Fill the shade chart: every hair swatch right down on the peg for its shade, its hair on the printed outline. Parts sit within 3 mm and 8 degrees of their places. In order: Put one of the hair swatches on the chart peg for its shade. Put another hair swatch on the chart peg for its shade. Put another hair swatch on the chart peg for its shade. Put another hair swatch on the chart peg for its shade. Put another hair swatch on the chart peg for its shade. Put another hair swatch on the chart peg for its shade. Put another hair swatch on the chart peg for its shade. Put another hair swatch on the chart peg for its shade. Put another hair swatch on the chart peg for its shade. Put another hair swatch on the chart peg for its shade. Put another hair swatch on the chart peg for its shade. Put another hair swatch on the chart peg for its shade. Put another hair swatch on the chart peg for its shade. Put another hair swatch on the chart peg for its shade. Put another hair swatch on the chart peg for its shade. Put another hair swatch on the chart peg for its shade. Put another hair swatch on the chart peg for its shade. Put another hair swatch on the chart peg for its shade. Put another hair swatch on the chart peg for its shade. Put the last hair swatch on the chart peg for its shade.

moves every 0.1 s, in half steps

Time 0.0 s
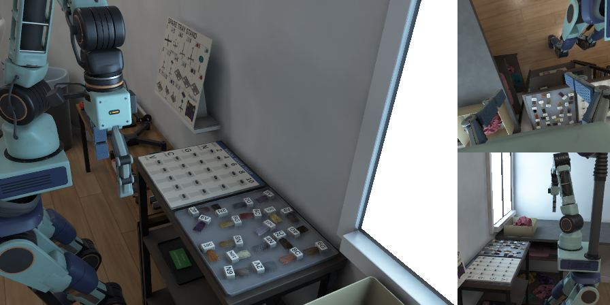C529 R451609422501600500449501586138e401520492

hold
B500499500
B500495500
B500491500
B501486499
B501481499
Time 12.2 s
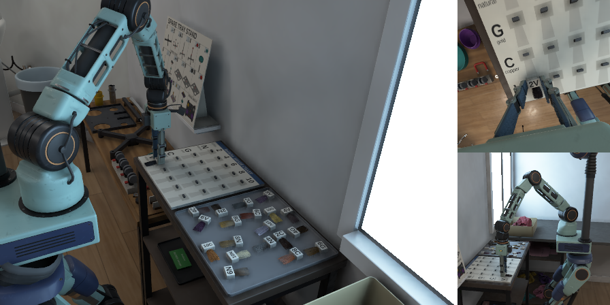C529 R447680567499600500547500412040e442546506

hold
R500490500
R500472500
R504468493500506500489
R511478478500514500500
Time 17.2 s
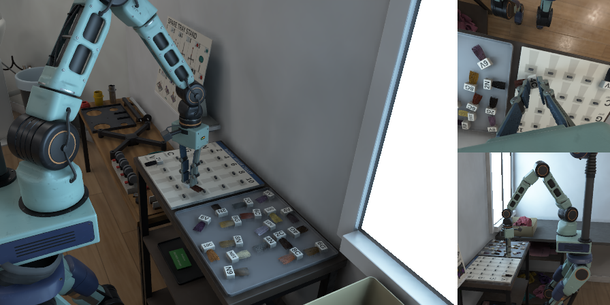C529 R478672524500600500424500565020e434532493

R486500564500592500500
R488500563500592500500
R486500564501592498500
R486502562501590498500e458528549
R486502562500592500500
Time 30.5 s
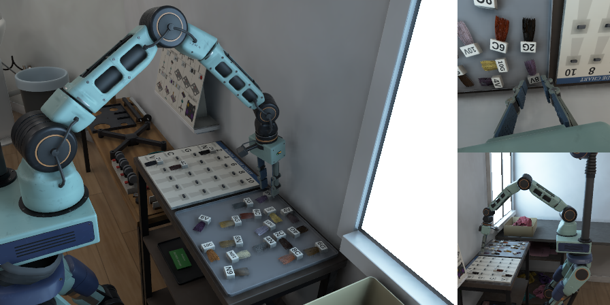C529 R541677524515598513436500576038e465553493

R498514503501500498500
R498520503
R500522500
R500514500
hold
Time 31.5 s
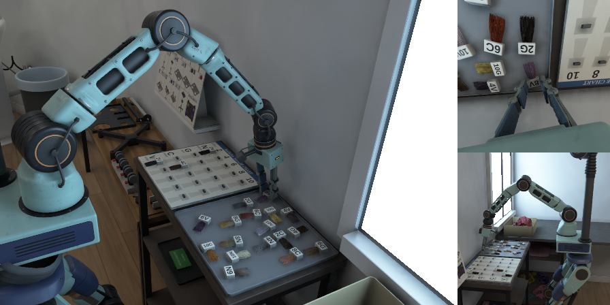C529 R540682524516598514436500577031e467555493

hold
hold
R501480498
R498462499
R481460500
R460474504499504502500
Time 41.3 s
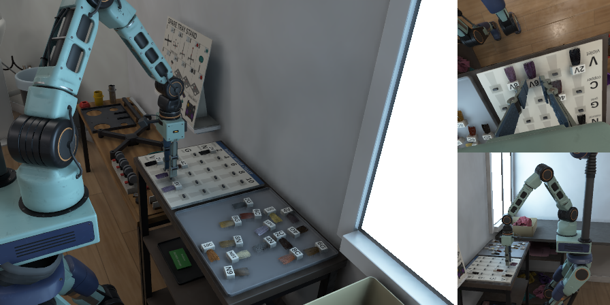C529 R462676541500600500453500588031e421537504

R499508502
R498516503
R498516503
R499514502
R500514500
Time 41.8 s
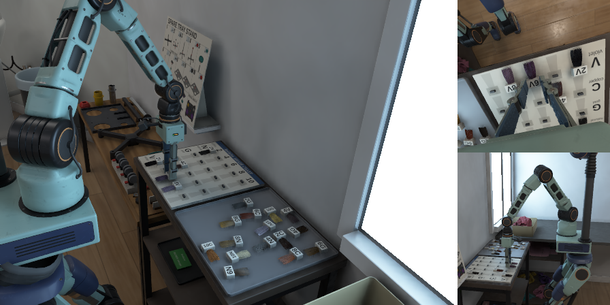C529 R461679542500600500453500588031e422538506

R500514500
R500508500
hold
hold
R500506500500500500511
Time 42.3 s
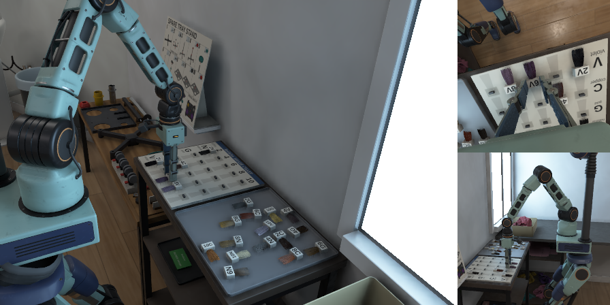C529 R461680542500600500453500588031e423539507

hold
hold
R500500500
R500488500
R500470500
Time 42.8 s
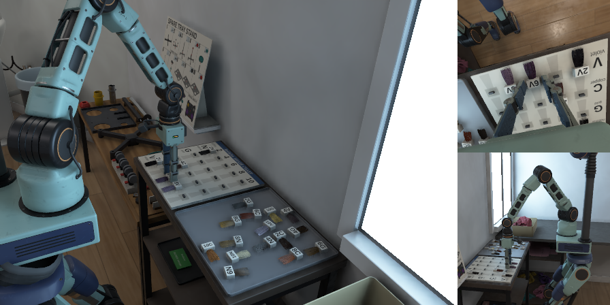C529 R461679542500600500453500588043e423539506

R509466496
R522478487498502499500
R546490479499504502500
R569496467499504502500
R590498456500504500500
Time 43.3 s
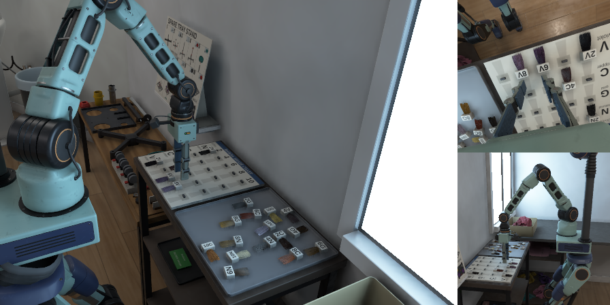C529 R473675536500600500455500589043e427537503

R606498450500504500500
R613498445500504500500
R616500444501506498500
R613502445501506498500
R614502443500506500500e565532490
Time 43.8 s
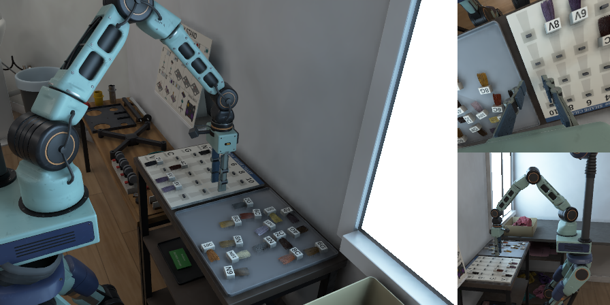C529 R504675522499600500460500592043e445542499

R607504448
R592508457499504497500
R572510467499504497500
R548512475
R526510488
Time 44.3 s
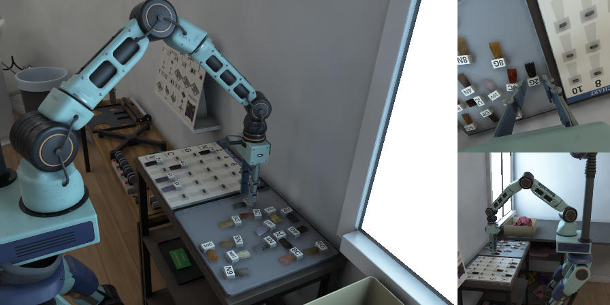C529 R524677513499600500462500593043e459550497

hold
hold
hold
hold
hold
R499510502
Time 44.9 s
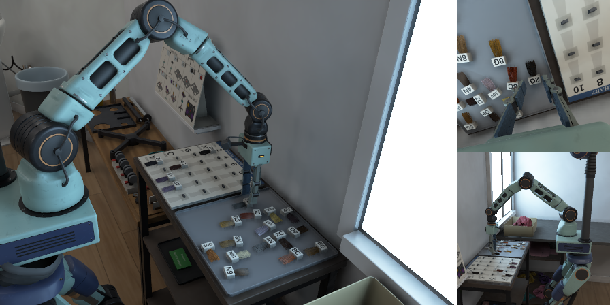C529 R525677513500600500462500593043e460551497

R498520503
R499522502
R500518500501502498460
R500510500501502498460
R500506500500500500460
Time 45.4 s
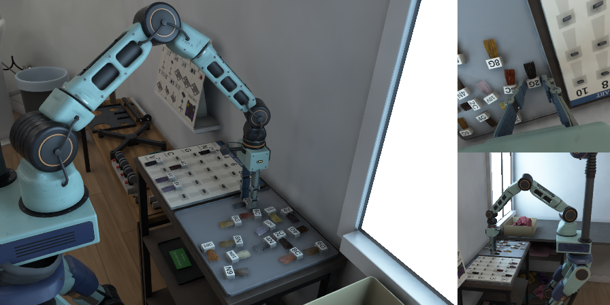C529 R525682513501600500463500593037e461553498

R500502500500500500463
R500502500
hold
hold
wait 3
R500482500
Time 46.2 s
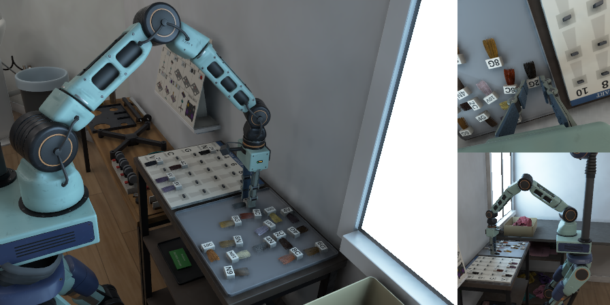C529 R525682513501600500463500593031e461553498

R499464502
R492460514500498500500
R480470530
R468478553499498502500
R456484572
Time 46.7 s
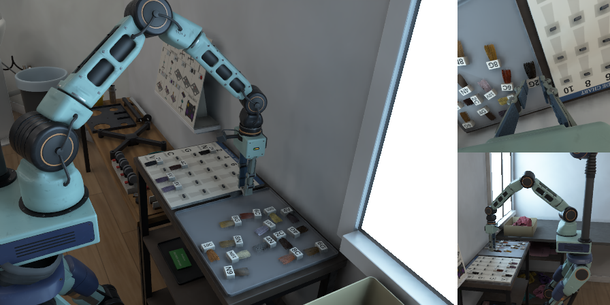C529 R521674519500600500462500592031e455548498

R444494588500496500500
R438498598500494500500
R435500603e454510545
R435500606502496501500e454514545
R435500603502494501500
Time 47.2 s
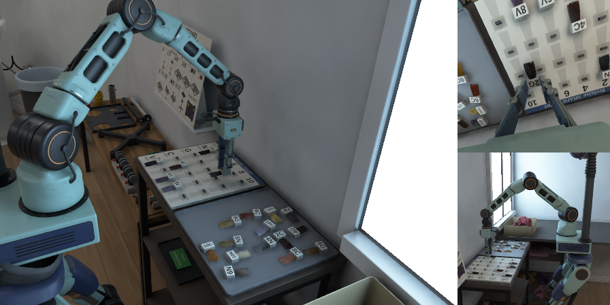C529 R503673545500600500458500591031e443550509

R435500603
R437502602500496500500
R436504604500496500500
R440506595501496498500
R448506581503496499500
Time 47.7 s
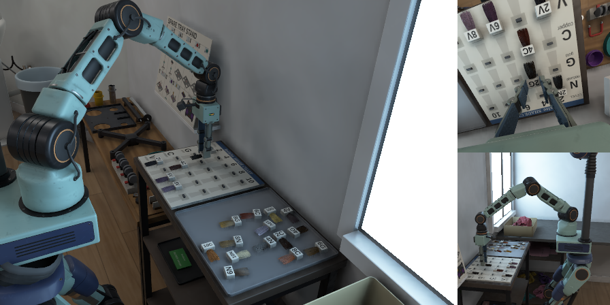C529 R486673572500600499455501589031e433557519

R464506560
R475508541502498501500
R484508526
R491508515
hold
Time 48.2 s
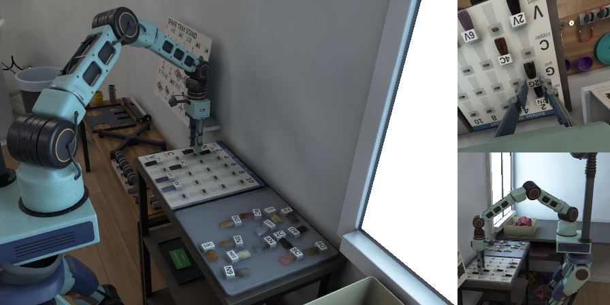C529 R479675583500600500453500588031e431562523

R499502502
hold
hold
hold
R500508500
R497514501
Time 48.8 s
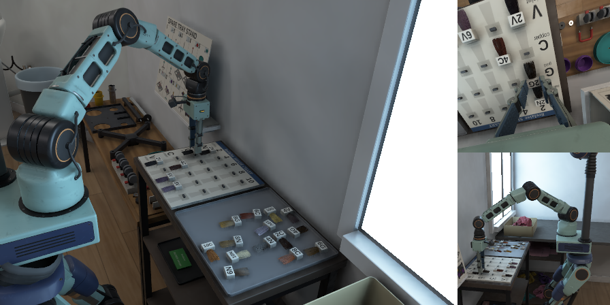C529 R478677583500600501453499588031e431562523

R497518501
R499516502
R500514500
R500512500
R500506500
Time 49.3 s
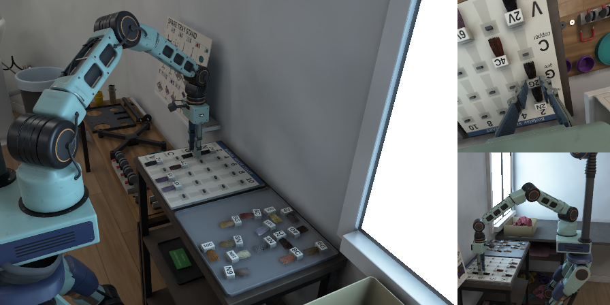C529 R478680583500600501453499588031e431564524

hold
hold
R500504500500500500511
hold
hold
hold
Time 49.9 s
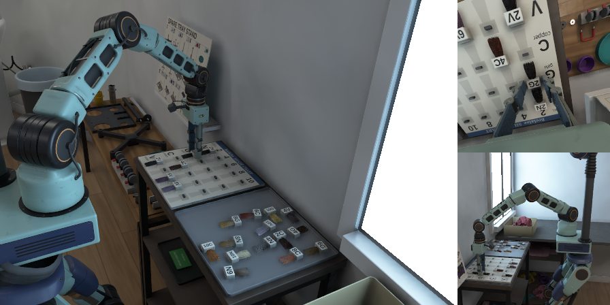C529 R478681583500600500453500588042e431564524

R500490500
R500472500
R505466491
R510478476500502500500
R519490450e500474484
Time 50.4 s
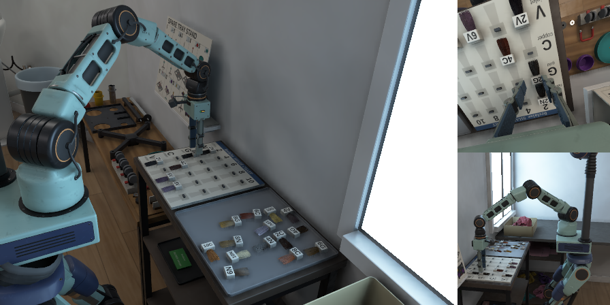C529 R480675579500600501454499589042e431560522

R526496427500504500500
R534496406500504500500
R543498388499504502500
R545500380499506502500
R545500377498506499500
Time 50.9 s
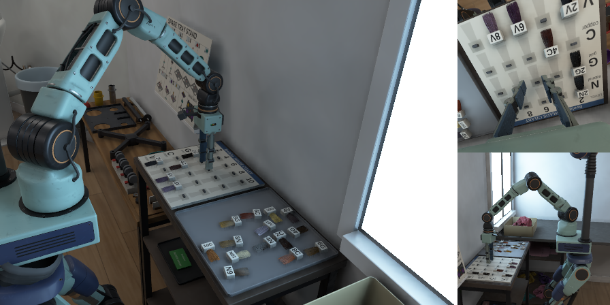C529 R491675551500600501458499591042e436549512

R545500377498506499500
R545500377497506501500
R547500374497506501500e533478457
R545500380500506500500e532482459
R545500380500506500500
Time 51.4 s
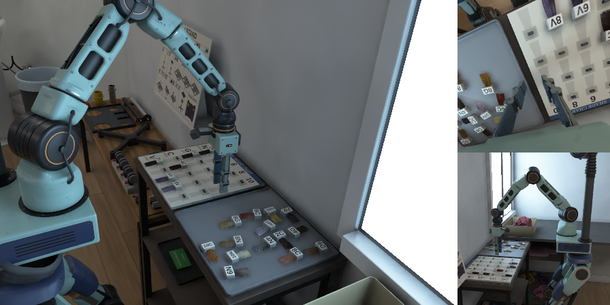C529 R504675518500600501463499593042e445541499

R546502378497506501500
R544504386
R537508401498504499500
R527510425
R517510449500502500500
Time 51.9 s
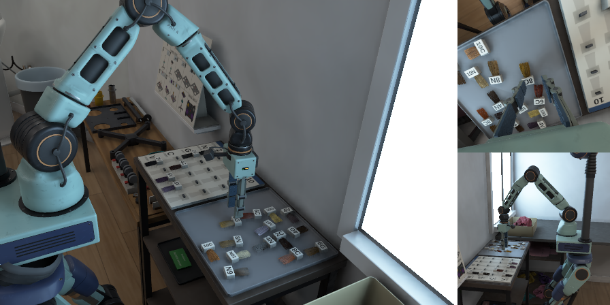C529 R514676492500600500466500594042e456540487

R509508473
R505504489498502499500
hold
hold
hold
hold
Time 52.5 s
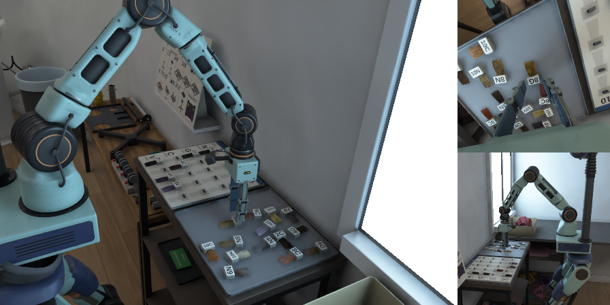C529 R515677490500600500468500595042e457541486

R500510500
R501520498
R503522499
R502518501500500500460
R500512500500500500460
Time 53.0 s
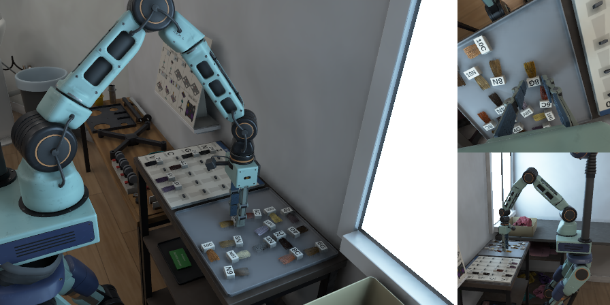C529 R515681490500600500467500595040e460543487

R500506500500500500460
hold
hold
hold
hold
R500482500
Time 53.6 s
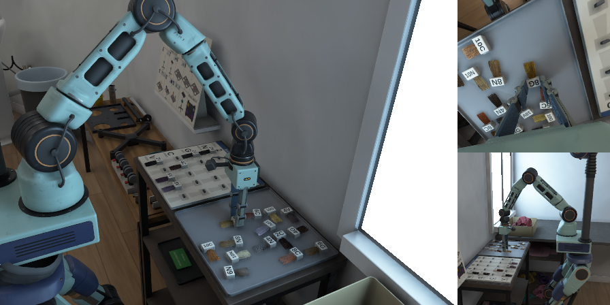C529 R515682490500600499467501595031e460543487

R498464503
R495460516500498500500
R489470533
R484480561499496502500
R477486584499492502500
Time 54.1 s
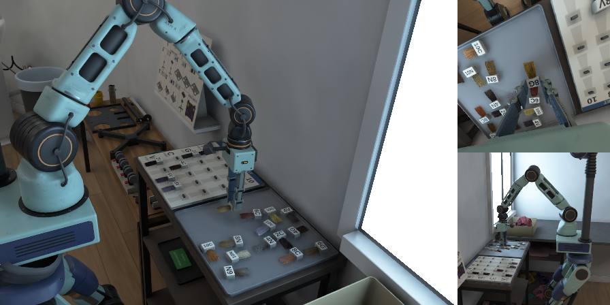C529 R513673499500600500465500594031e454539488

R471494604500490500500e467508546
R465500615500490500500e466514552
R466502620500492500500e469518551
R468502618502492501500e472520546
R469506608503490499500
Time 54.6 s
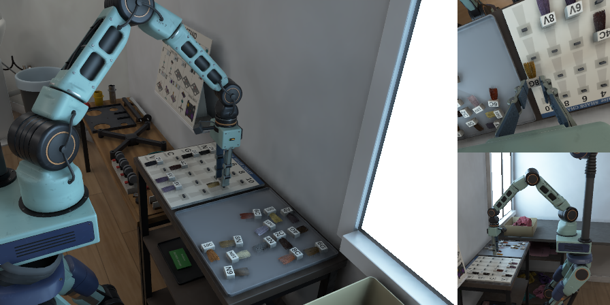C529 R503673530500600499457500590031e445543501

R473508594501492498500
R481508570500494500500
R487508548502496501500
R492508528
R495506516
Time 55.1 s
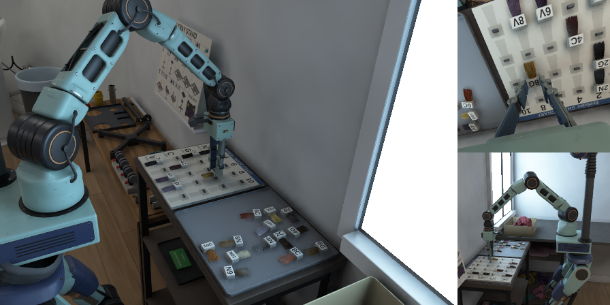C529 R498675545500600500453500588031e442549509

R498504508
hold
hold
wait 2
R503508499500498500500
R503514499
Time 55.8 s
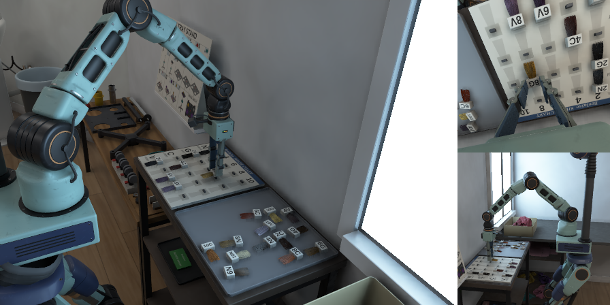C529 R498676545500600500453500588031e442549509

R502516501
R502514501
R500514500
R500514500
R500508500
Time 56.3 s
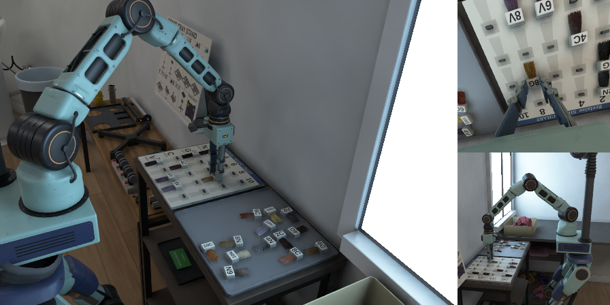C529 R499680546500600500453500588031e443551510

hold
hold
R500504500500500500511
hold
hold
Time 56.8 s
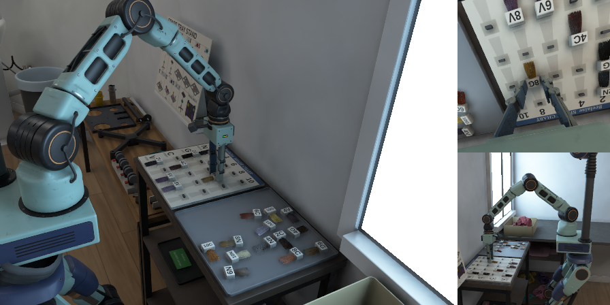C529 R499680546500600500453500588042e443551510

hold
R500490500
R500472500
R505468491
R514478478500504500500
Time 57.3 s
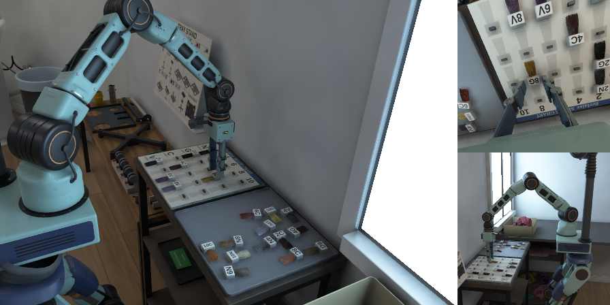C529 R499676545500600500453500588042e442549509

R528492458500510500500
R544496436499514502500
R556498417499518502500
R565498401500520500500
R569500395501522498500e541500467
